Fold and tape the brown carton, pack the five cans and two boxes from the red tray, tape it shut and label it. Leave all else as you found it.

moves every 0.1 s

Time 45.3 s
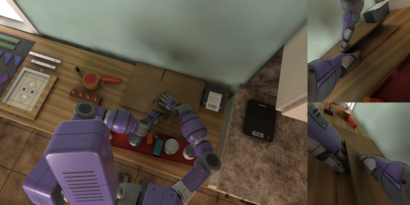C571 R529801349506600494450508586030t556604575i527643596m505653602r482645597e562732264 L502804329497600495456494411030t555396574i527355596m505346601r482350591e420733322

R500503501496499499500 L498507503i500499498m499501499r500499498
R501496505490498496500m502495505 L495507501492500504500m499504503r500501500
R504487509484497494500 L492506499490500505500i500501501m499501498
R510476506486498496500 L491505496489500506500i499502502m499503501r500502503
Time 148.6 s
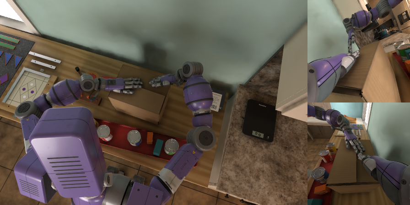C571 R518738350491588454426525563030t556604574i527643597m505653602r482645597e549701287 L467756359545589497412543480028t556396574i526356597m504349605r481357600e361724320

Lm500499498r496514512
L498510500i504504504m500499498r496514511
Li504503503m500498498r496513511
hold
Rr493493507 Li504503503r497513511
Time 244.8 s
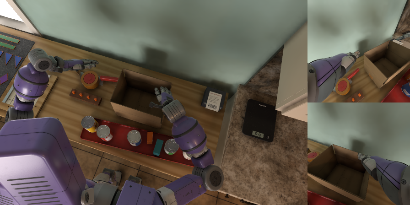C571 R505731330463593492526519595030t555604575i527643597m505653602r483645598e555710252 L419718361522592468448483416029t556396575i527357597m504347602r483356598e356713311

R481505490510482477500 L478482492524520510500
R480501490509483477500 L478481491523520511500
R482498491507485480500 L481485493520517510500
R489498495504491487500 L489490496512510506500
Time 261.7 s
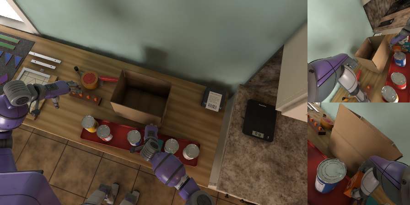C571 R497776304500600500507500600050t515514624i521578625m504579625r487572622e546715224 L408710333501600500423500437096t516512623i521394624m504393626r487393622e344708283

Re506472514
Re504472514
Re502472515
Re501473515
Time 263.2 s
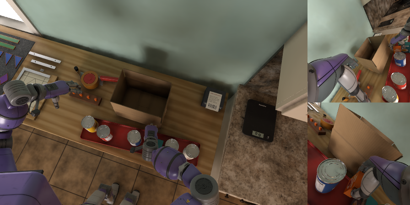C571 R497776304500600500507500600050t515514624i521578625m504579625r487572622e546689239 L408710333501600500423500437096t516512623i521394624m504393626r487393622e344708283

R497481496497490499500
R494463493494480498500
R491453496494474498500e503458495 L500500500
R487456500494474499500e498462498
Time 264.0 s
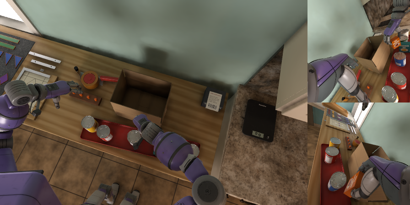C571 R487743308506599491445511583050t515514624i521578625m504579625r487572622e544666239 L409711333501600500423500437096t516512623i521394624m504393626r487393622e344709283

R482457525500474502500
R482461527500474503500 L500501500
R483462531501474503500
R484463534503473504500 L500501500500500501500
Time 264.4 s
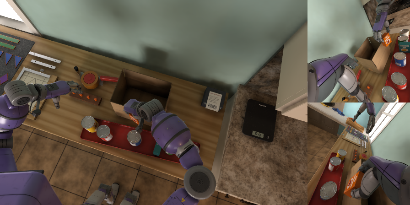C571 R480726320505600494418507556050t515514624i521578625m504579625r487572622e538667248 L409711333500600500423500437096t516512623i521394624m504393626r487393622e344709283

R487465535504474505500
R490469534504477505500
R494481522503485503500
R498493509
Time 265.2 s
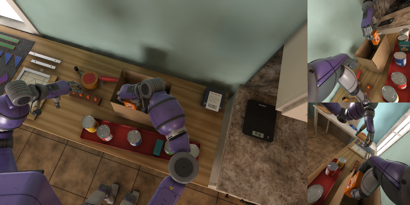C571 R476716331500600500405500532049t515514624i521578625m504579625r487572622e526671259 L409711333500600500423500437096t516512623i521394624m504393626r487393622e344709283

R500500501
L499501500
hold
hold
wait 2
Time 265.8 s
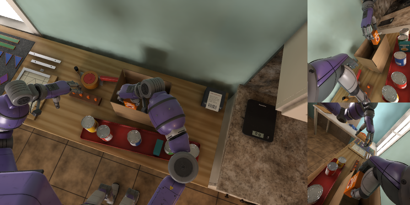C571 R476716332500600500405500532049t515514624i521578625m504579625r487572622e526671259 L408711333500600500423500437096t516512623i521394624m504393626r487393622e344709283

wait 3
B501500500
B510499500
B524498500
B540496500
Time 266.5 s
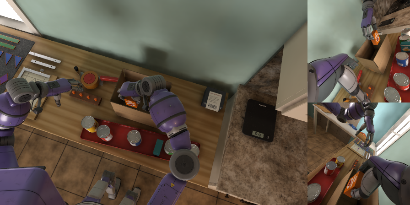C571 R478715336500600500405500532049t515514624i521578625m504579625r487572622e528671263 L410711338500600501423500437096t516512623i521394624m504393626r487393622e346709287

B550495501
B552495501
B546496500
L499499498 B532497500
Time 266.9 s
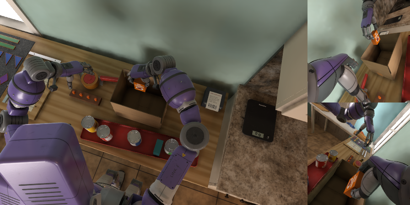C571 R487717357500600499405500532049t515514624i521578625m504579625r487572622e536671282 L420712359500600499423499436096t516512623i521394624m504393626r487393622e354709305

B515499500
hold
hold
hold
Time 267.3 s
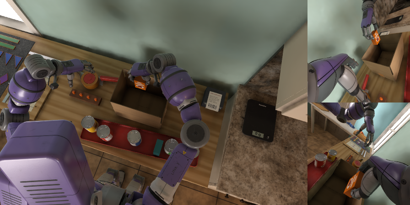C571 R487716357500600500405500532049t515514624i521578625m504579625r487572622e537671285 L419711359500600500423500436096t516512623i521394624m504393626r487393622e356709309

hold
R502502503
hold
Ri499490499m501494499
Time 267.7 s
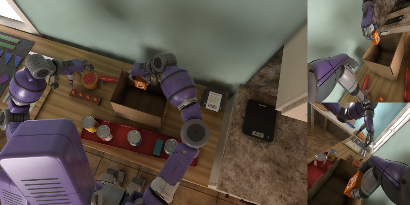C571 R487716358500600500405500532049t515514624i521578625m504579625r487572622e537671285 L420711360500600500423500436096t516512623i521394624m504393626r487393622e355709309

hold
hold
hold
hold
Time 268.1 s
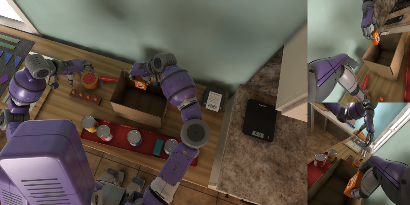C571 R487716358500600500405500532049t515514624i521578625m505578625r487572622e537671285 L420711360500600500423500436096t516512623i521394624m504393626r487393622e355709309

hold
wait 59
Rt502515499m499495499
hold
hold
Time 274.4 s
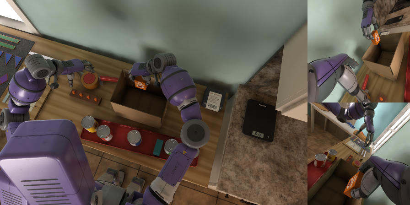C571 R487716358500600500405500532049t516514625i521578625m504578625r487572622e537671285 L420711360500600500423500436096t516512623i521394624m504393626r487393622e355709309

hold
hold
hold
Rt500515498
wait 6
Rt499515498
hold
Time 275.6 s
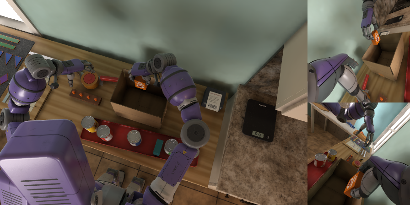C571 R487716358500600500405500532049t516514625i520578625m504578625r487572622e537671285 L420711360500600500423500436096t516512623i521394624m504393626r487393622e355709309

hold
hold
hold
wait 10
Re499492499
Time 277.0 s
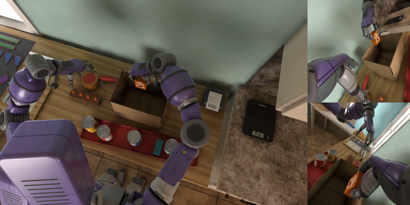C571 R487716358500600500405500532049t515514625i520578625m504578625r487572622e537671285 L420711360500600500423500436096t516512623i521394624m504393626r487393622e355709309

Re497484499
Re496480498
Re495480499
Re494481499
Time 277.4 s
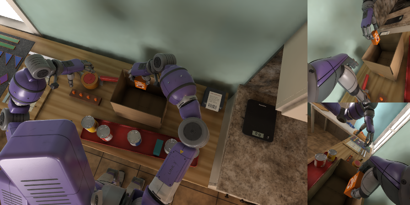C571 R487716358500600500405500532049t515514625i520578625m504578625r487572622e536664285 L420712360500600500423500436096t516512623i521394624m504393626r487393622e355709309

Re493482499
hold
hold
hold
hold
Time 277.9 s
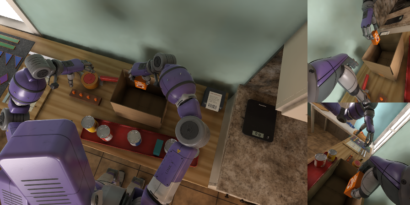C571 R487716358500600500405500532049t515514625i520578625m504578625r487572622e534659284 L420711360500600500423500436096t516512623i521394624m504393626r487393622e355709309

hold
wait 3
R501521499500500501500
R502543498e511533502
R502555499500500501500e510540503
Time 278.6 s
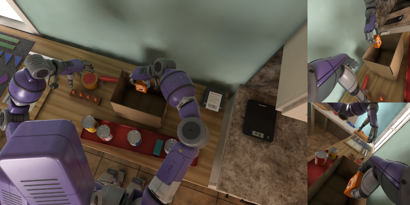C571 R487728357499600500405499532049t515514625i520578625m504578625r487572622e536665285 L420711359500600500423500436096t516512623i521394624m504393626r487393622e355709309

R501552501e504534504
R500550501e498529504
R500550501e496529505
R501547502e494528505
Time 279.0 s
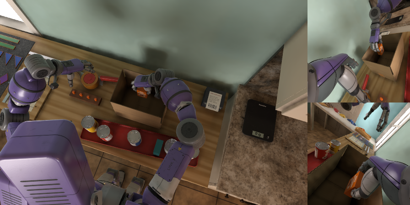C571 R488748358499600500405499532049t515514625i520578625m504578625r487572622e536679287 L420711359500600500423500436096t516512623i521394624m504393626r487393622e355709309

R501546503e492528505
R501541503e491526504
R500540501e491526503
R500542499e489528502
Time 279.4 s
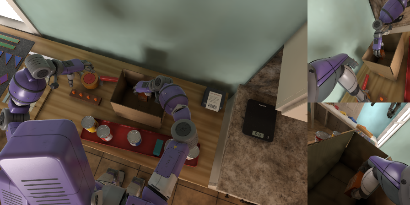C571 R488767359499600500405499532049t515514625i520578625m504578625r487572622e532690289 L420711360500600500423500436096t516512623i521394624m504393626r487393622e355709309

R500542500e487528502
R500536501e486525501
R500532500e488525500
R500523500e490521498
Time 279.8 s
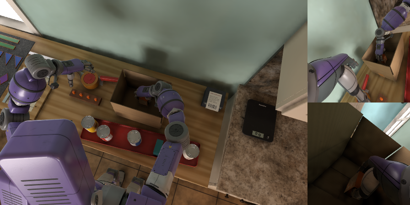C571 R488781359499600500405499532049t515514625i520578625m504578625r487572622e526702289 L420711360500600500423500436096t516512623i521394624m504393626r487393622e355709309

R500519499
R500510500
hold
hold
hold
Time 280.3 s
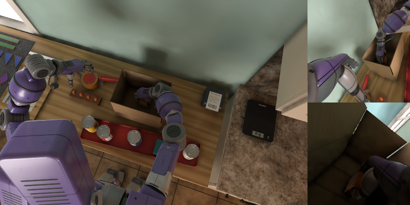C571 R488785359499600500405499532049t515514625i520578625m504578625r487572622e524706289 L420711360500600500423500436096t516512623i521394624m504393626r487393622e355709309

hold
hold
hold
R500499500
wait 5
Rt501514498
Rt501507500i500496500m500498500
Rt499500500i500501500m500501500
Rt500499500r500501500
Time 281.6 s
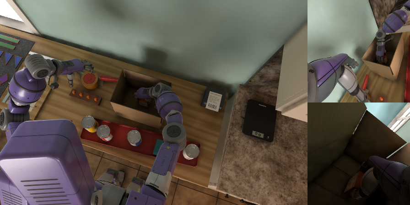C571 R488785359499600500405499532051t515513625i520579626m504579626r487572622e524706289 L420711360500600500423500436096t516512623i521394624m504393626r487393622e355709309

Rt500499500i500502500m500502500r500502500
Rt500498500i500502500m500502500r500503500
Rt500497500i500503500m500503500r500504500
Rt500495500i500506500m500506500r500512500
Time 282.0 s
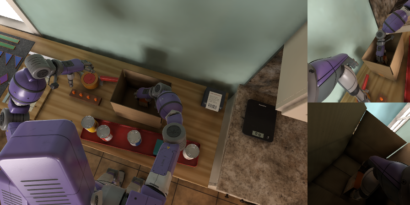C571 R488785359499600500405499532056t515510625i521581626m504582626r487575622e524706289 L420711360500600500423500436096t516512623i521394624m504393626r487393622e355709309

Rr500512500
Rt500498500
hold
hold
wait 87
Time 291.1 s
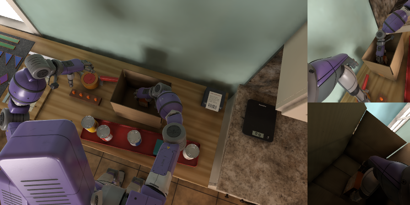C571 R488785359499600500405499532065t515507625i521586626m504587626r487587622e524706289 L420711360500600500423500436096t516512623i521394624m504393626r487393622e355709309

R500497499t500498500i500502500m500502500r500503500 Lt500497501i500502501m500501500r500501500
R500483499t500493500i500508500m500508500r500508500 Lt499495501i500505501m500505500r500505500
R500467500t500487500i500513500m500513500r500513500
R500455499i500511500m501511500r500511500 Li500501500m500499500r500504500
